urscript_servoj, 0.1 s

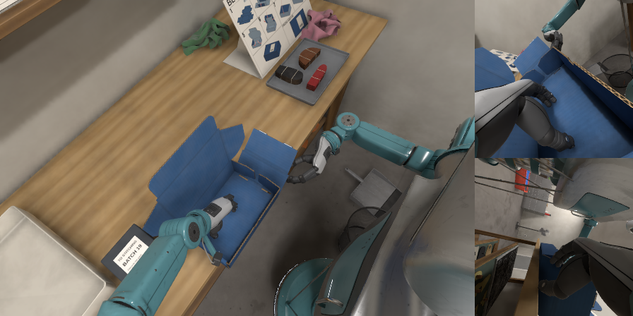R joints -8 27 7 101 114 -77 -151, 372 -193 870, 69 63 -35, -52 78 35, 44, tips 19 21 124, 21 79 126, 5 82 124. L joints 101 26 -126 97 116 -20 -38, 445 41 867, 1 -1 -100, -9 100 -1, 74, tips 16 0 124, 21 -89 126, 4 -89 125. Torso joints 316. Base. Camera 229 172 1628, 35 -36 -87, -81 -58 -8
servoj([-0.1326, 0.4654, 0.1193, 1.7625, 1.9850, -1.3447, -2.6322]) # right
rq_move(137) # right
set_thumb([0.019, 0.021, 0.124]) # right
set_index([0.021, 0.079, 0.126]) # right
set_middle([0.005, 0.082, 0.124]) # right
servoj([1.7631, 0.4583, -2.2067, 1.6916, 2.0317, -0.3562, -0.6581]) # left
rq_move(59) # left
set_thumb([0.016, 0.000, 0.124]) # left
set_index([0.021, -0.089, 0.126]) # left
set_middle([0.004, -0.089, 0.125]) # left
set_torso([0.316])
set_base([0.000, 0.000, 0.0000])

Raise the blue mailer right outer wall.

servoj([-0.0522, 0.5076, 0.0915, 1.7861, 2.0003, -1.3371, -2.4585]) # right
rq_move(40) # right
set_thumb([0.014, -0.002, 0.123]) # right
set_index([0.021, 0.088, 0.126]) # right
set_middle([0.004, 0.102, 0.122]) # right
servoj([1.7334, 0.4553, -2.2096, 1.6723, 2.0288, -0.3539, -0.6763]) # left
rq_move(67) # left
set_thumb([0.015, -0.004, 0.125]) # left
set_middle([0.004, -0.090, 0.126]) # left
set_base([0.000, 0.000, 0.0002])
